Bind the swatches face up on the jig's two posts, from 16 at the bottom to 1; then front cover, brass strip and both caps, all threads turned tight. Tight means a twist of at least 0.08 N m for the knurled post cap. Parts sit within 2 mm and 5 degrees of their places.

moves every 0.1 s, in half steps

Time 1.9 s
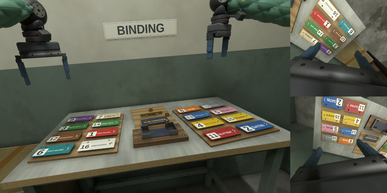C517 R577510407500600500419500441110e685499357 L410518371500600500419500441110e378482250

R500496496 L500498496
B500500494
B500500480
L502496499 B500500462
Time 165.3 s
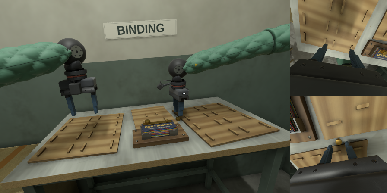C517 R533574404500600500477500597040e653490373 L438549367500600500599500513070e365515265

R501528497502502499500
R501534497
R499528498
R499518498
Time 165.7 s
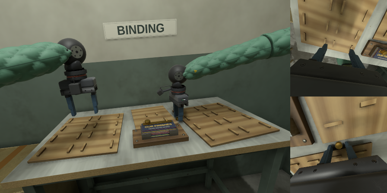C517 R533581403500600501478500598040e652492374 L438550367500600500599500513070e365515265

R501508497500500500477
hold
hold
hold
R500496500
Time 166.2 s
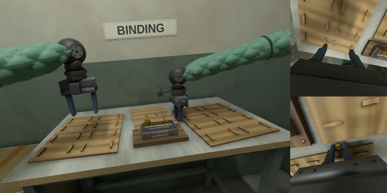C517 R533582403500600500478500598023e652493375 L438549367500600500599500513070e365515265

R499484498500500500494
R499472496500496500500e490492502
R496460489500478500500e489486500
R491454482500458500500e490492502
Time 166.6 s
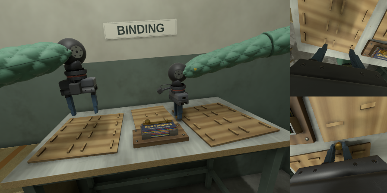C517 R533577402500600500471500596023e652491374 L438549367500600500599500513070e365515265

R486456476500436500500e489498504
R484460472499420498500e483500507
R483462468499412498500e481500507
R483464468500412500500e480502508
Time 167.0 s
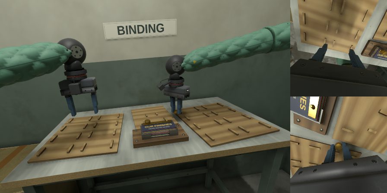C517 R529569397501600500426500568023e651489374 L438550367500600500599500513070e365515265

R480464465500410500500e482504509
R480468465500412500500e478506511
R479472463500414500500e477506512
R478476461499412498500e475506512
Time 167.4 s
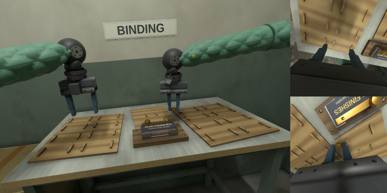C517 R525562390500600501400500509023e649489374 L438549367500600500599500513070e365515265

R477482458499412498500e471508514
R475490458498414501500e474514515
R474496457498412501500e470516516
R477504458500412500500e468518517
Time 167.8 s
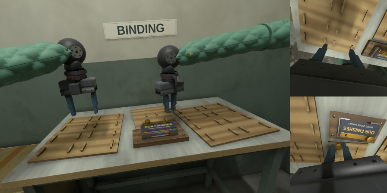C517 R519560381500600500416500446023e645490377 L438550367500600500599500513070e365515265

R479506463500418500500e470520516
R484506470500424500500e474520515
R490504480500446500500
R496502489500470500500
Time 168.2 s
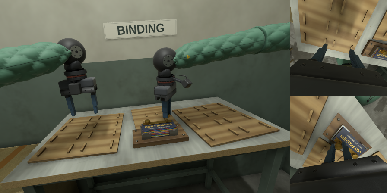C517 R515562375500600500454500411023e641493379 L438550367500600500599500513070e366515265

R500498494500488500500
R501498497500496500500
hold
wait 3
R504496499
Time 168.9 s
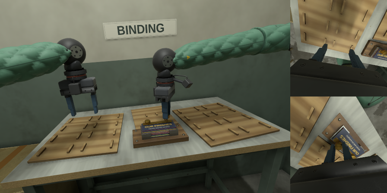C517 R515563375501600500459500409023e640493379 L438550366500600500599500513070e365515265

hold
R504498499
hold
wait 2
R502500499
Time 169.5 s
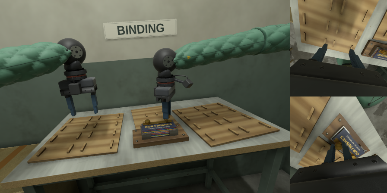C517 R516563375501600500459500409023e641493379 L438550367500600500599500513070e365515265

R502504499
R501508497
R501508497
R502508499
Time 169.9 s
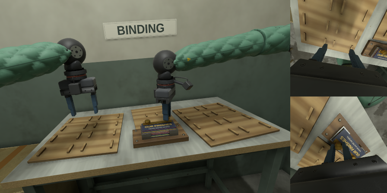C517 R515564375501600500459500409023e641494379 L438550367500600500599500513070e365515265

R502506499
R502506499
R502508499500504500500
R502504499500532500500e494498502
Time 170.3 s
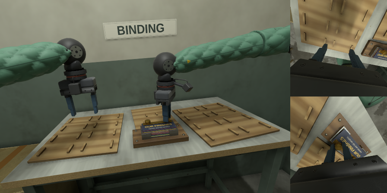C517 R515566375500600500458500409023e641495380 L438550366500600500599500513070e365515265

R502502499500564500500
R502502499500592500500e491488499
R502502499500606500500
R502502499500612500500e490482497
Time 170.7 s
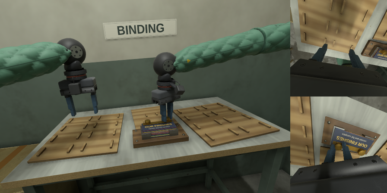C517 R515566375500600500420500440022e640491379 L438550366500600500599500513070e365515265

R502502499500616500500
R502502499502618499500e488480496
R502502499502614499500
R502502499500616500500e488478496
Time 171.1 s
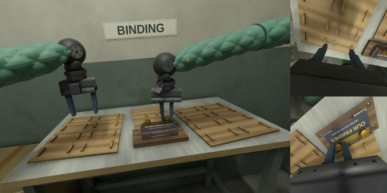C517 R515566375501600500404501529022e639486377 L438550366500600500599500513070e366515265

R502500499501618502500
R502500499501616502500e487476494
R502500499500616500500
R502500499500614500500e484476493
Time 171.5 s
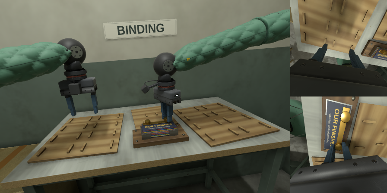C517 R515566375500600500459500591022e638480375 L438550366500600500599500513070e365515265

R502500499500616500500
R502500499500614500500e482472492
R502500499502614499500
R502500499502616499500e477466490
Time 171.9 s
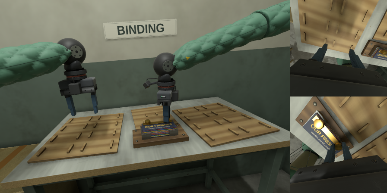C517 R515566375500600500541500591022e636473372 L438549366500600500599500513070e366515265

R502500499500614500500
R502500499500614500500e478468489
R502500499500614500500
R501500497500614500500e473462485
